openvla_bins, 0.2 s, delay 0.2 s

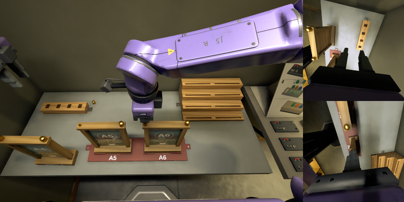R -20 53 450, 0 58 82, -1 -82 58, 0. L -435 -72 487, -1 58 82, -1 -82 58, 34. Head -1 54. Camera 656, 0 -58 -81

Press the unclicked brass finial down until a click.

128 130 131 128 128 128 0 128 128 128 128 128 128 92 128 128
